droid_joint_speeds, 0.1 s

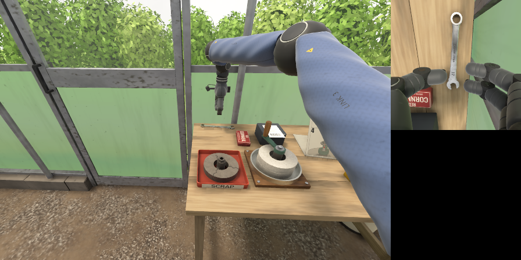R joints 112 -1 -131 45 -76 44 132, 1018 -28 908, 0 0 -100, 100 2 0, 26, tips 0 -25 159, 15 24 160, -15 24 160. Torso joints 495. Base. Head 7 32. Camera 147 9 1331, 83 10 -54, 12 -99 0

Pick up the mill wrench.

[-0.08, 0.04, 0.08, 0.06, 0.05, -0.13, 0.07, 0.82, 0.000, 0.000, 0.000, 0.000, 0.000, 0.000, 0.000, 0.000, 0.000, 0.000, 0.000, 0.000, 0.00, 0.00, 0.00]
